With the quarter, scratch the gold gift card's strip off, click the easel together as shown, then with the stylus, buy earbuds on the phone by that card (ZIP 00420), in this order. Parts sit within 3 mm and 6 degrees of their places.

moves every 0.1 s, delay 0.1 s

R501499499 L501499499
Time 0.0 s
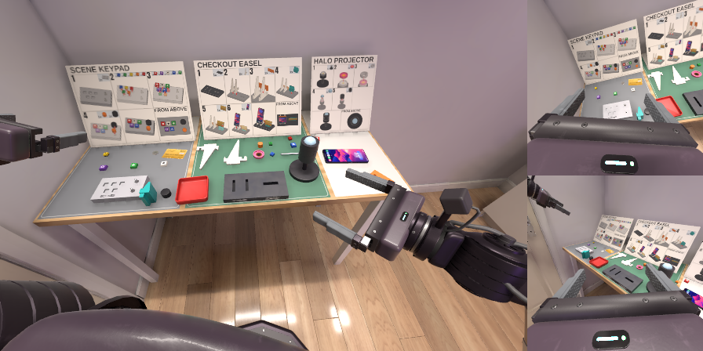C548 R534579308426516566564487575110e590621212 L397559331488550586595530496110e384564214 E517548

hold
L502499500
L504498501500501501500
L507498503499502501500
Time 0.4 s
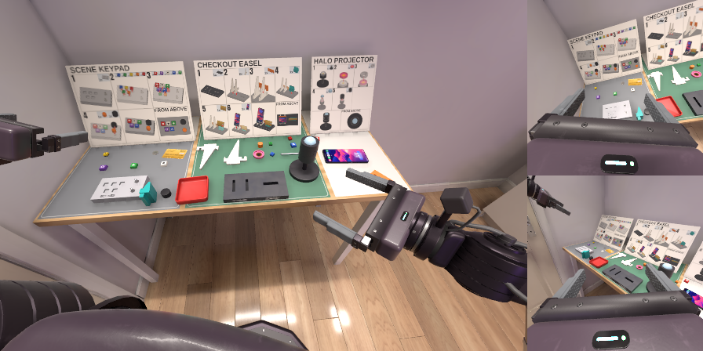C548 R534579308426516566564487575110e590621212 L398559332488550586595530496110e383563214 E517548

L510498506499503502500e495490507
R500500499 L512498508499504502500e495486510
L516499509498504502500e493485512
L519500511498505502500e493482515
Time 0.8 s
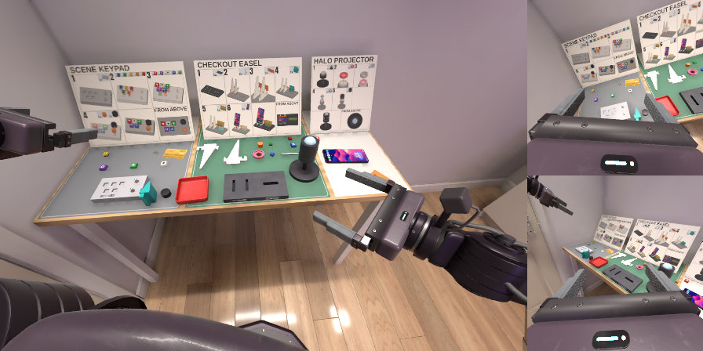C548 R534579308426516566564487575110e590621212 L402559335491552585594532490110e381559217 E517548

L523501513497506502500e491482520
L527503514497507501500e493482525
L531506514496508501500e493482527
L535509514496508500500e494482529
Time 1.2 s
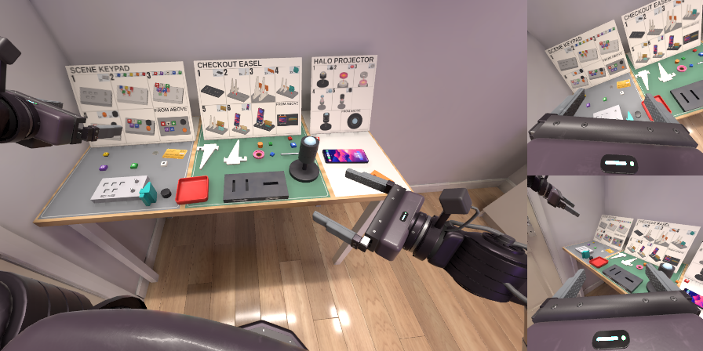C548 R534579308426516566564487575110e590621212 L413561342498556583592534480110e378552226 E517548

L540513514495509499500e494485533
L544516513495510498500e496488536
L547519511494510497500e498489539
L550522507493510495500e500494541
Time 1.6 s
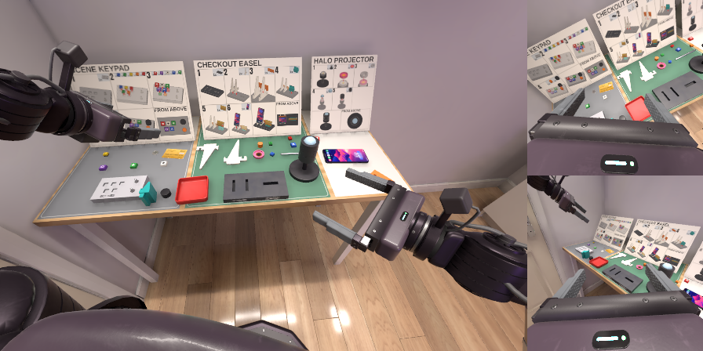C548 R534579308426516566564487575110e590621212 L431567348511562578589529464110e375544240 E517548

L554526503492511493500e502501542
L556528500491511492500e504506544
L556530495489510490500e506512543
L557532490488509488500e508518540
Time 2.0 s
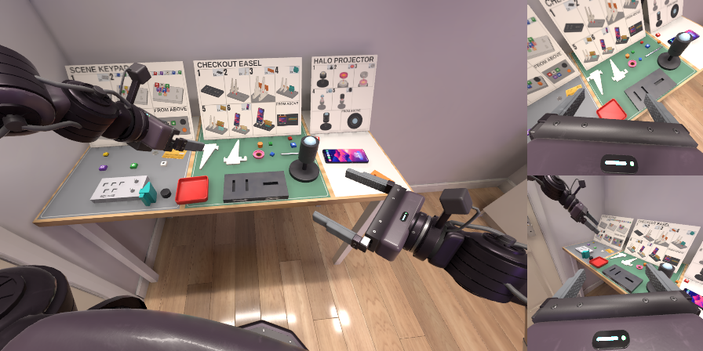C548 R534579308426516566564487575110e590621212 L455580350530570565584514447110e376544259 E517548

L557532486488508487500e510524537
L556530482486507486500e511529534
Re500500500 L554528478485505485500e513535529
L551527475484503484500e513541522
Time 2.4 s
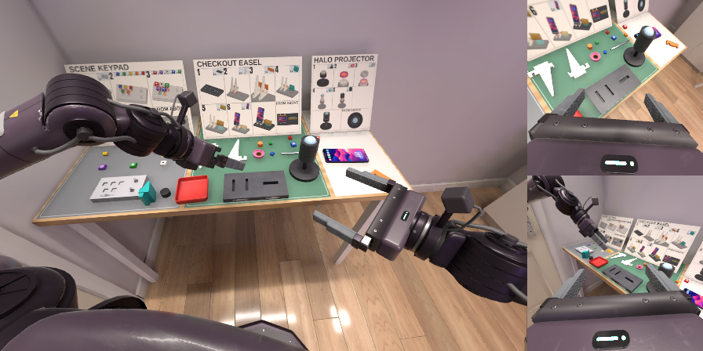C548 R534578308426516566564487575110e590621212 L477592345549573548578489439110e380554276 E517548

L551528471481501481500e516549516
L546523472481500481500e516550508
L539517474481498482500e517548501
L534515476480496483500e517549493
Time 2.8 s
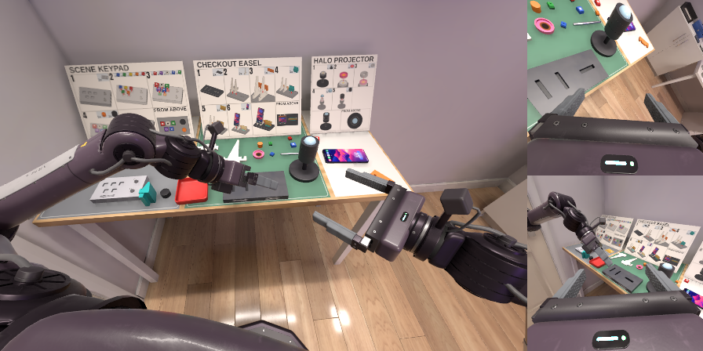C548 R534579307426516566564487575110e590621212 L501604333571566526567449447110e386573283 E517548

L530514478480494483500e518547486
L525513480480492483500e517545478
L520512484479491484500e517542474
L515511487479490486500e517538470
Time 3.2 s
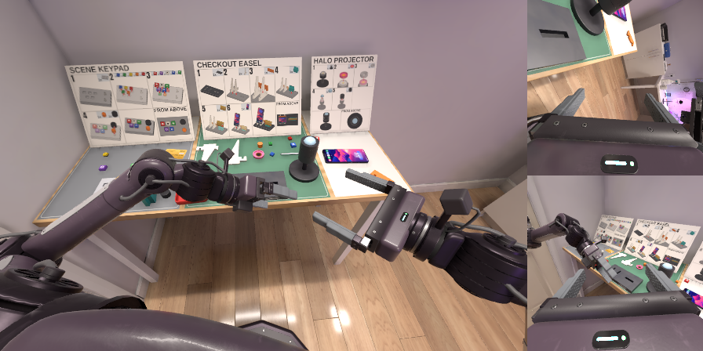C548 R534579307426516566564487575110e590621212 L513611324584552516554420475110e393594277 E517548

L510512490480489487500e517533466
L506513492481488488500e516528462
L502514494481487489500e516523461
L499515495481487490500e516519461
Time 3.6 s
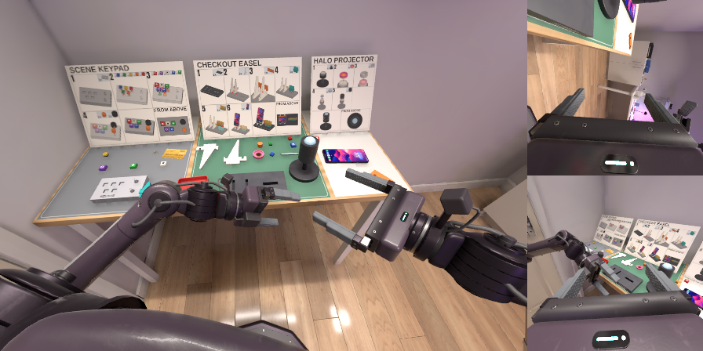C548 R534579307426516566564487575110e590621212 L517616321590540516540408506110e401609262 E517548

L496516496482488491500e516515462
L493517497484488493500e515511463
L492517497485488494500e514507465
L491517497486489495500e512504468
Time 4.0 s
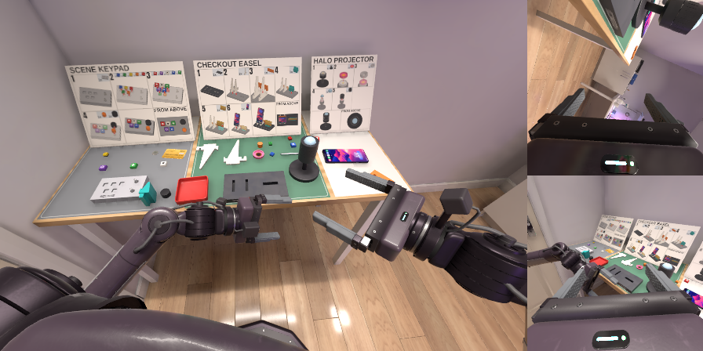C548 R534579308426516566564487575110e590621212 L515624319591532525521411540110e408616244 E517548

L490517497487490496500e511502471
L490515497489491496500e510501474
L491513497491492497500e509500478
L492512496492493498500e508499481
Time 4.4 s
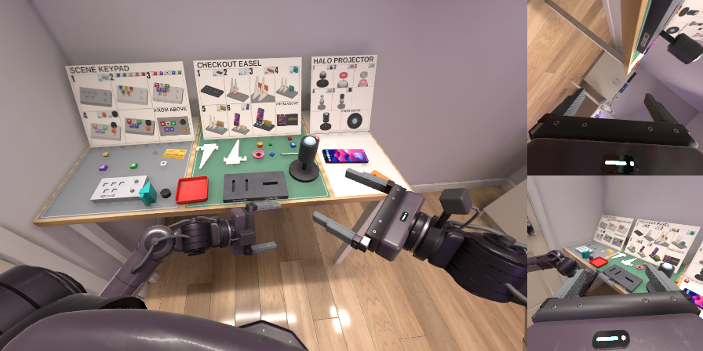C548 R534579308426516566564487575110e590621212 L510631318589532533507419559110e413617231 E517548

L493510497494494498500
L495507498496496499500
L497504498497498500500
hold
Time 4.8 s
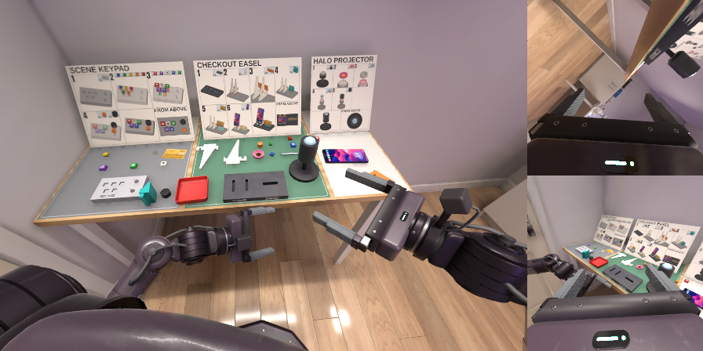C548 R534579308426516566564487575110e590621212 L508636317587533537501425566110e415616224 E517548

hold
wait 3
L499499498
hold
hold
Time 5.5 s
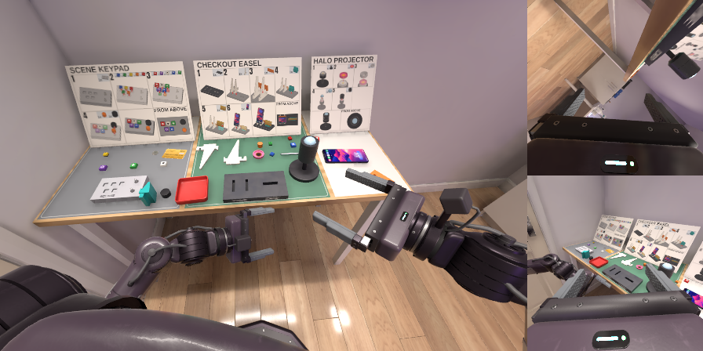C548 R534579308426516566564487575110e590621212 L508636317587533537500425566110e415616224 E517548

hold
R500498499 L500498499
R500494499e500495500 L500494499e503496499
R500489499e499489499 L500489499e503490499
R500485498e499484499 L500485499e501485500
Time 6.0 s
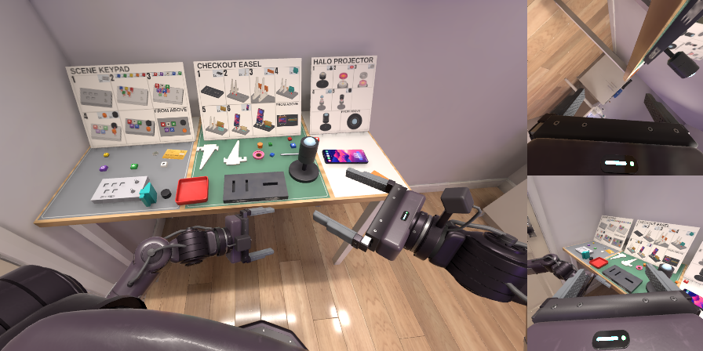C548 R534579308426516566564487575110e590622212 L508635317587533537500425566110e416617224 E517548

R499481498e500482500 L499481499e500482500
R499476499e502479503 L499476500e499480501
R500474499e503478505 L500474500e499479501
R500476499e502478503 L500475499e499479501
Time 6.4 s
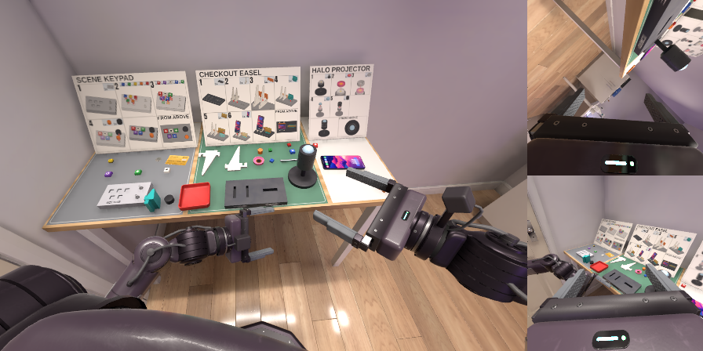C548 R534578308426516566564487575110e590622213 L508634317587533537500425566110e416617224 E517548

R499478499e501479501 L500478499e500479500
R499479499e500479500 L500480499e500479500
R500479499e500479499 L500480499e500479500
R500479499e500479500 L500479499e500479500
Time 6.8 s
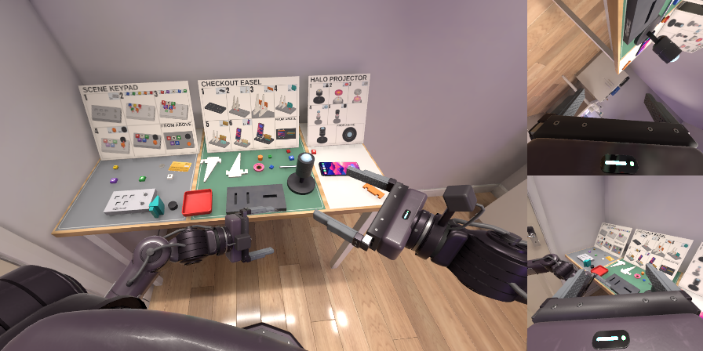C548 R534577308426516566564487575110e591622214 L508634317587533537500425566110e416617224 E517548

R500478499e500479501 L500478499e500480500
R500478499e500479501 L499477499e500480500
R499478499e500479501 L499478499e500480500
R499480499e499480499 L500480499e500480500
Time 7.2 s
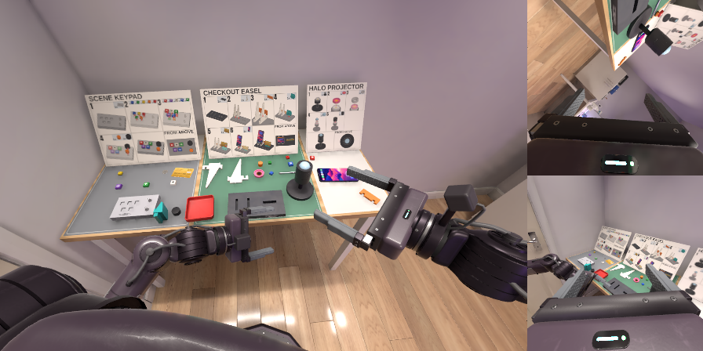C548 R534577308426516566564487575110e591622214 L507634317587533537500425566110e416617224 E517548

R500480499e499480499 L500480499e500480500
R500479499e500480500 L500479499e500480500
R500479499e500480500 L500479499e500480500
R500479499e500479500 L500479500e500480501
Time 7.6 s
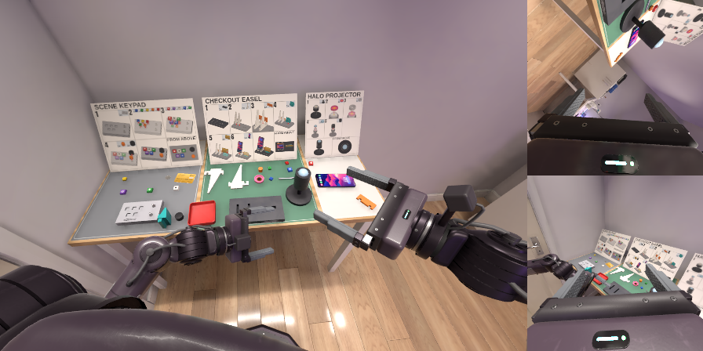C548 R534577308426516566564487575110e591622213 L508634317587533537500425566110e416617224 E517548

R499479498e500479500 L499479500e500479500
R499478498e500479500 L499478499e500479500
R500478499e500479501 L500478499e500479500
R500479499e500479500 L500479499e500479500
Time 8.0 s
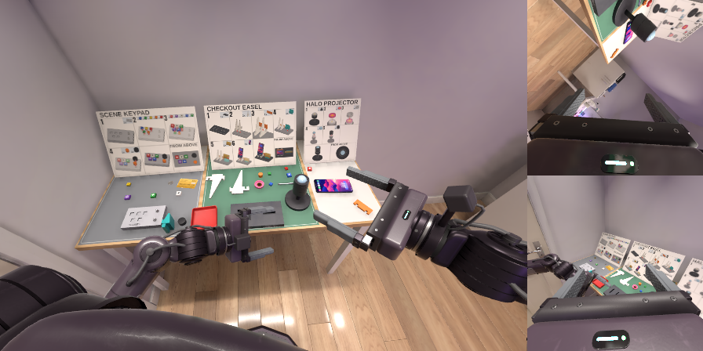C548 R534577307426516566564487575110e591622213 L508634317587533537500425566110e416617224 E517548

R500482499e498480497 L500482499e500479500
R499486499e496483495 L499486499e501481499
R499491499e498489497 L499491499e501488499
Le500496500
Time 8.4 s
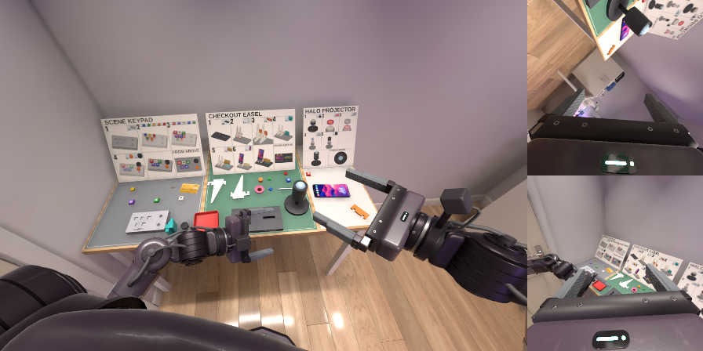C548 R534579308426516566564487575110e590622212 L507636317587533537500425566110e416617223 E517548

L500499499
hold
hold
hold
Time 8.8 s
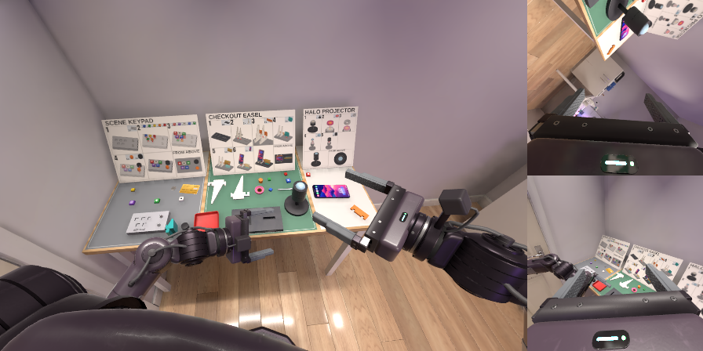C548 R534579308426516566564487575110e590621212 L508636317587533537500425566110e416616223 E517548

hold
B503501505
B507502514
B513504524
B518506534
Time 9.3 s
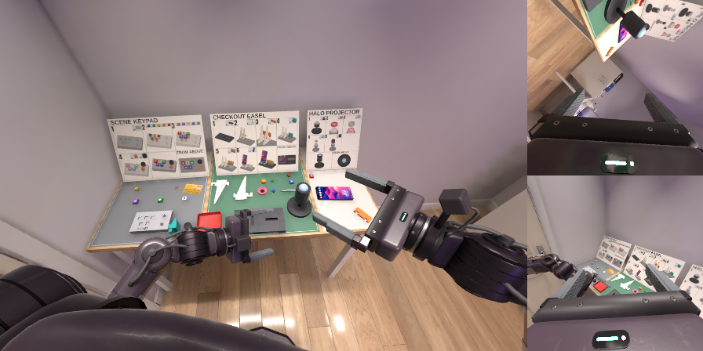C548 R534579308426516566564487575110e589621211 L508636317587533537500425566110e416616225 E517548

B523508543
B526510551
B530511558
B533512564
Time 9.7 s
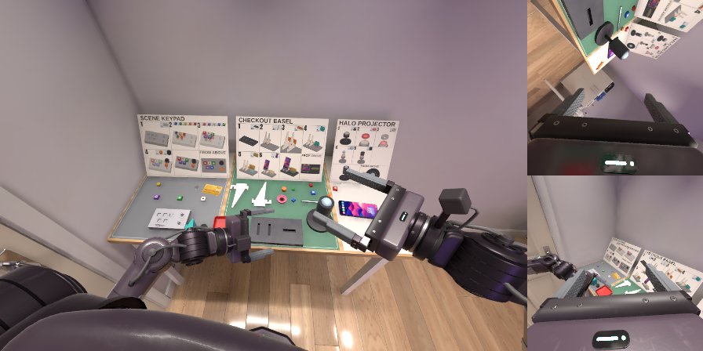C548 R534579308426516566564487575110e589621208 L507636317587533537501425566110e416616224 E517548

B536514569
R499499499 B538515573
B540515576
B540516578
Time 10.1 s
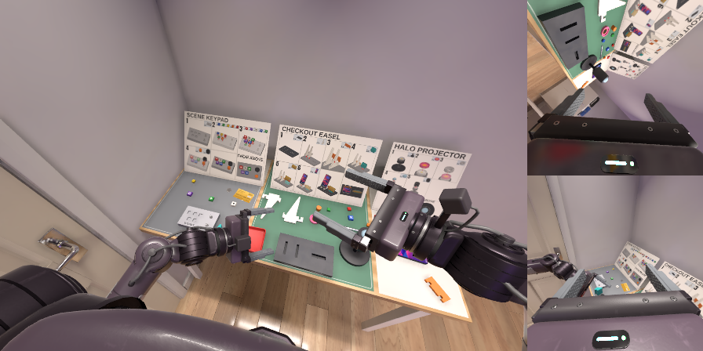C548 R534579308426516566564487575110e589621207 L507636317587533537501425566110e416616224 E517548

B540516579
B540516578
B539515575
B537514571
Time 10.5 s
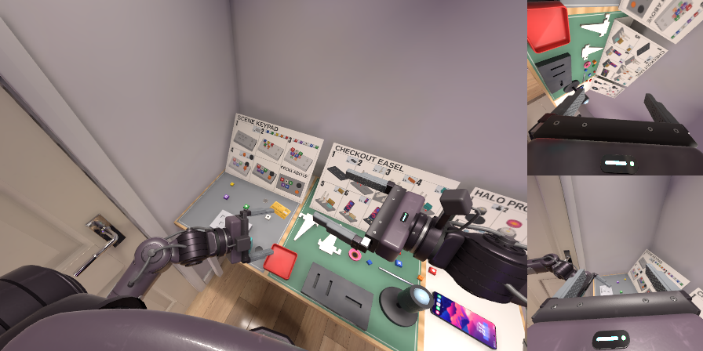C548 R534579307426516566564487575110e589621206 L507636317587533537501425566110e416616223 E517548

B534513566
B531512561
B528510554
B524509546
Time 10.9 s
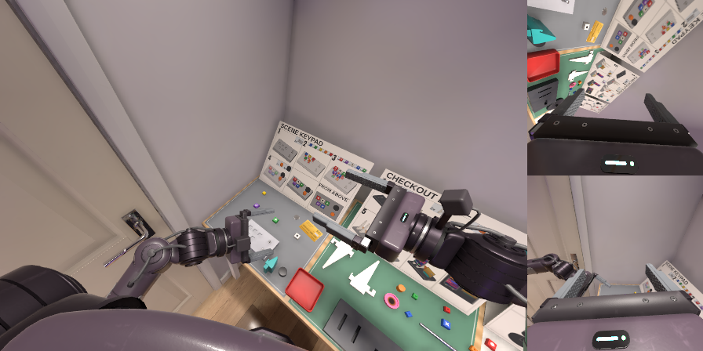C548 R534579307426516566564487575110e589621207 L507636316587533537501425566110e416616223 E517548

B519507537
B515505529
B510503519
B505501509
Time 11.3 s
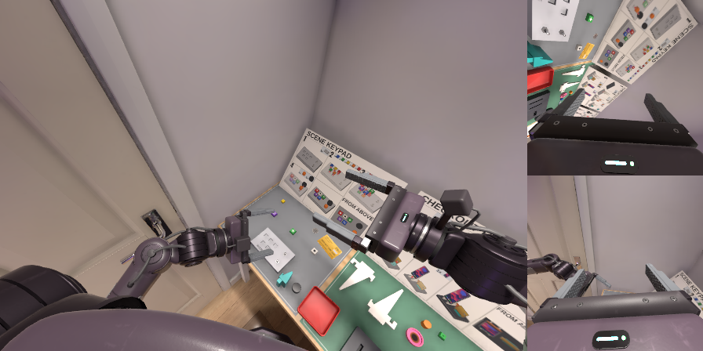C548 R534579307426516566564487575110e590621209 L508636316587533537500425566110e416616222 E517548

hold
hold
hold
hold
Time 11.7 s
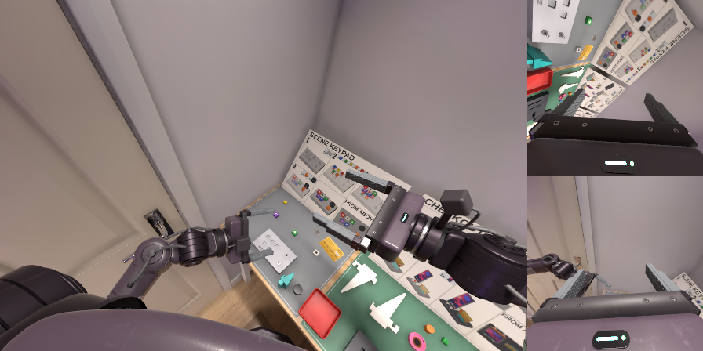C548 R534579307426516566564487575110e590621212 L507636317587533537500425566110e416616223 E517548

hold
E496502
E478509
E453519
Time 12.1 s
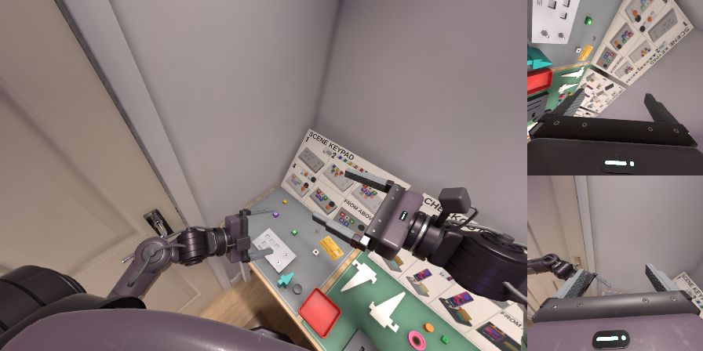C548 R533579308426516565564487576110e590621213 L507636317587533538500425566110e416616222 E516548

E436525
E441523
hold
hold
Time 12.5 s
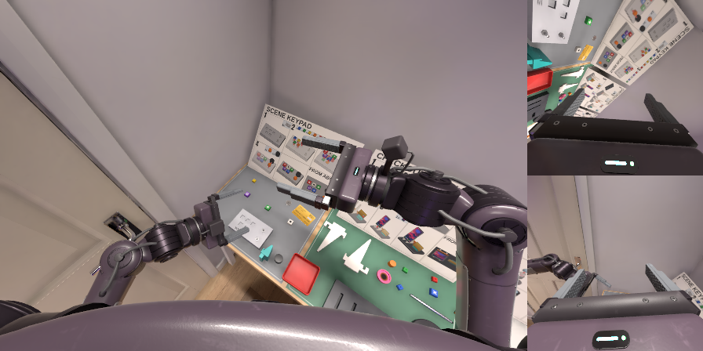C553 R513577314412516545544487589110e591619236 L485634317575533557484425564110e420614203 E502554

hold
hold
hold
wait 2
R509505507486503502500e520489505
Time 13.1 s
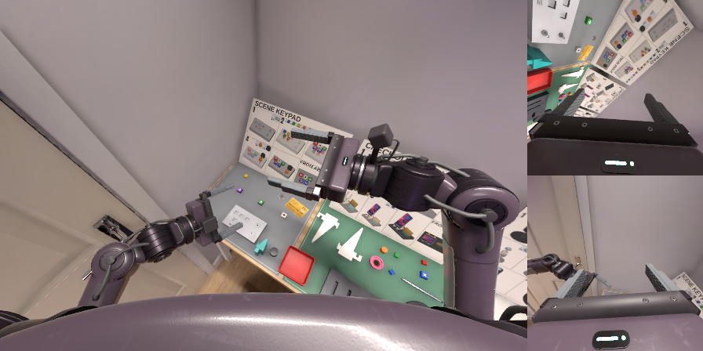C554 R510577315411516542540487591110e591618239 L482633316573533560482425564110e421614201 E500554

R518511515472506504500e528484513
R520516514469508505500e527483510
R517518510469509506500e524483504
R514520505469510505500e519486502
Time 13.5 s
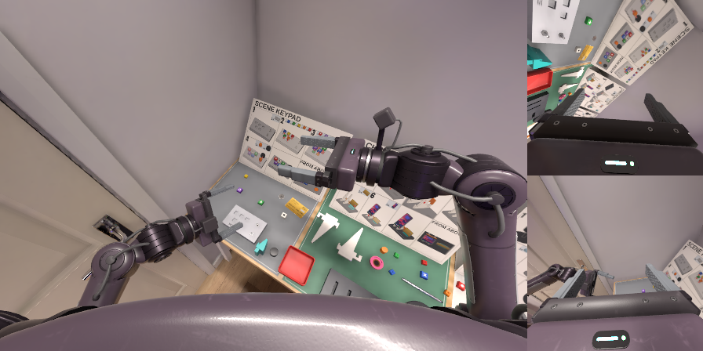C554 R517582320413527542548524584110e600613242 L482633316573533560482425564110e421614200 E500554

R513521502469511505500e520484499
R511524500470512505500e516486497
R510526498470513504500e515486495
R510527496470514504500e515486494
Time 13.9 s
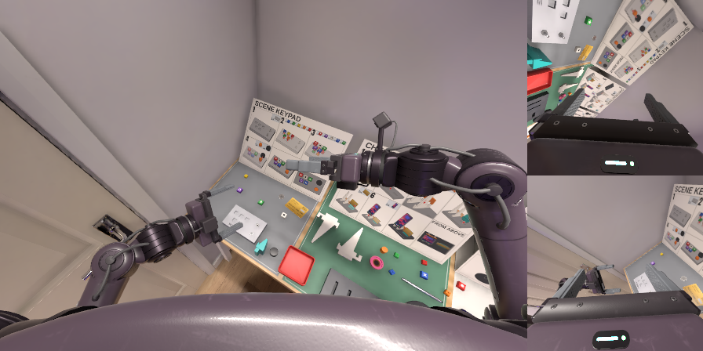C554 R522593322418541540557562554110e608606242 L482633316573533560482425564110e421614201 E500554

R509528495471515504500e509492495
R508529494472516504500
R507530492472517504500e506493494
R506531491472518503500e510489494
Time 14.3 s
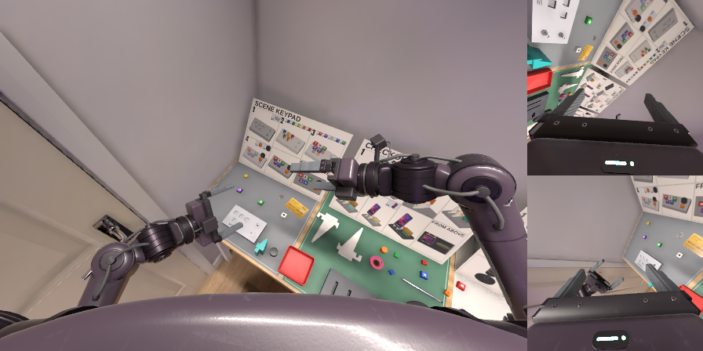C554 R526606320424553538560580506110e612603239 L482633316573533560482425564110e421614201 E500554

R507532490473519503500e505494495
R506533489474520503500
R505534488475521502500
R504535487475522502500
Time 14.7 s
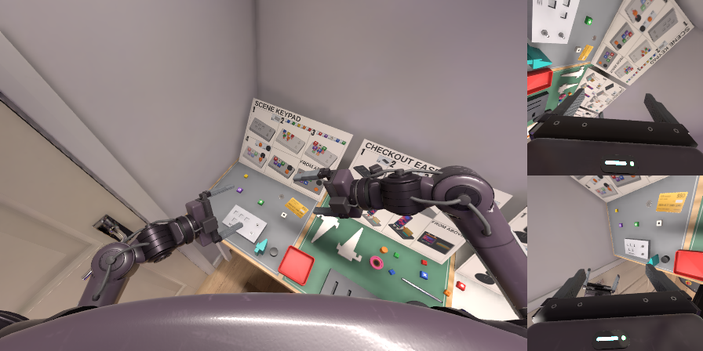C554 R529620316433565535550575457110e614600235 L482633316573533560482425564110e421614201 E500554

R503537486476522502500
R503538484477523502500
R502540483477524501500
R501542482478525501500
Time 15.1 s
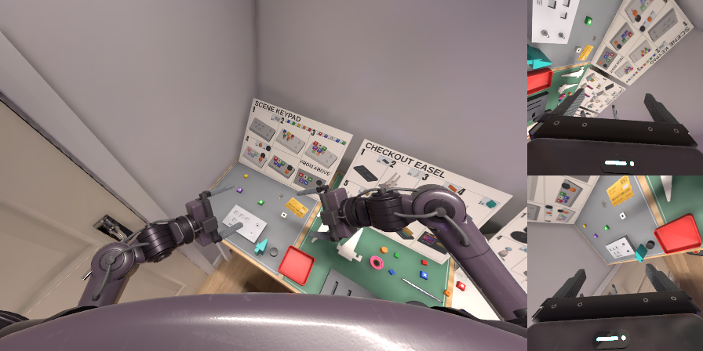C554 R531637310442575531525552419110e612603231 L482633316573533560482425564110e421614201 E500554

R500543481479525501500e485511483
R499546479480525500500e482513480
R498548477482525499500
R496548476484524499500
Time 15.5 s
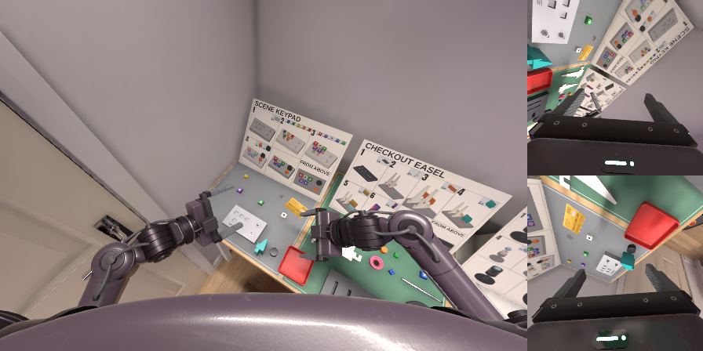C554 R531658302452584526489523403110e606608223 L482634316573533560482425564110e421614201 E500554

R494547476486523499500
R493548476487521499500
R493544477489518499500
R496526486494510499500
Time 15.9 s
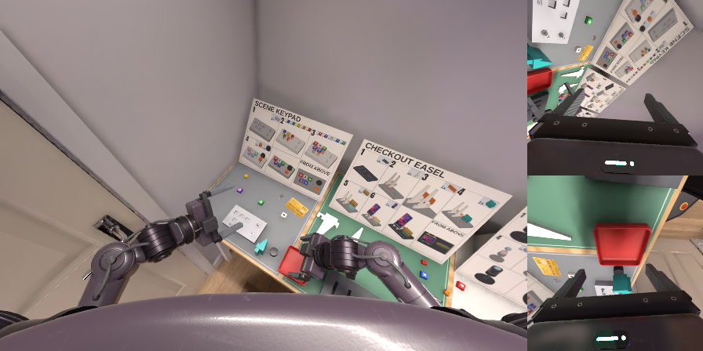C554 R528680292461590521457503410110e598611213 L482633316573533560482425564110e421614201 E500554

R499508495
hold
hold
hold
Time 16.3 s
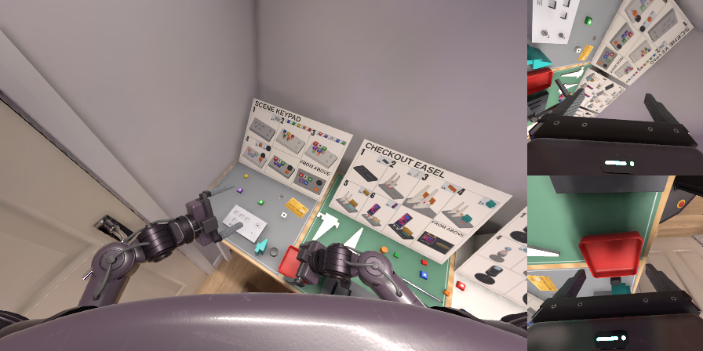C554 R528684289463591520452500412110e595612210 L482634316573533560482425564110e421614201 E500554

hold
hold
R500499499500501500500
R501500499
R505506498
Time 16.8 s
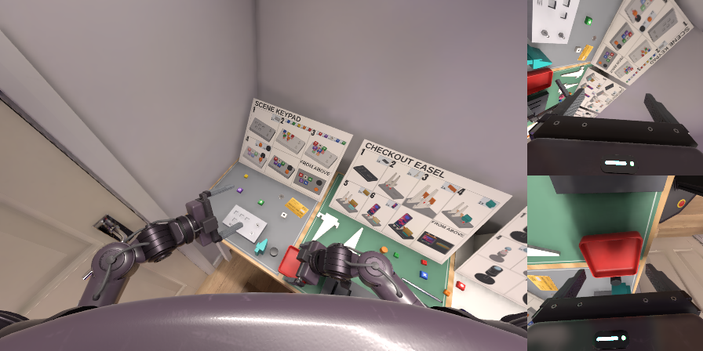C554 R528684289463591520451500413110e595612210 L482633316573533560482425564110e421614201 E500554

R509512498
R507514498
R504513498
R501507499501500500500
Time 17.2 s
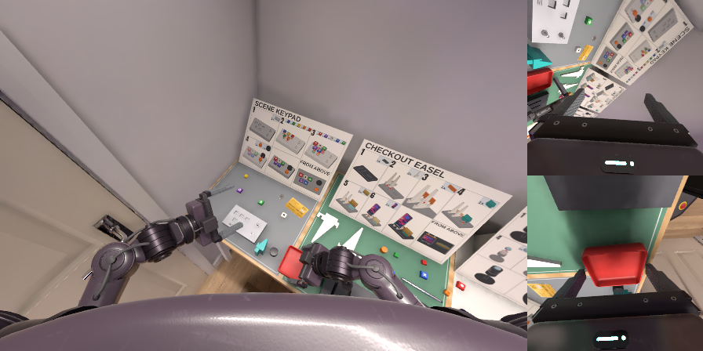C554 R530689289463591520452500413110e596611209 L482633316573533560482425564110e421614201 E500554

hold
hold
R500499499500500500460
R501500499500500500460
R501500499500500500460
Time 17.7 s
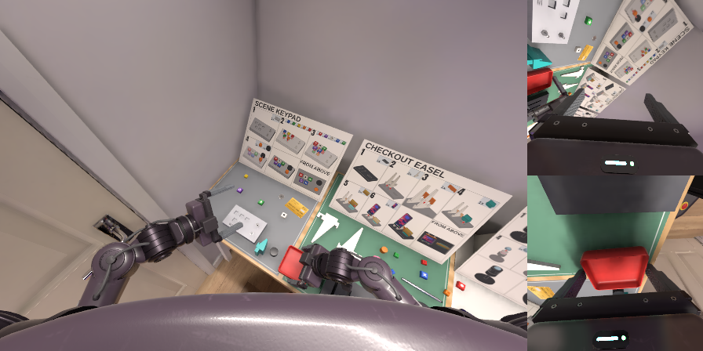C554 R531690289463591521452500413110e596611209 L482633316573533560482425564110e421614201 E500554

hold
R500499500500501500460
R499499500500501500490
R499499499500500500490
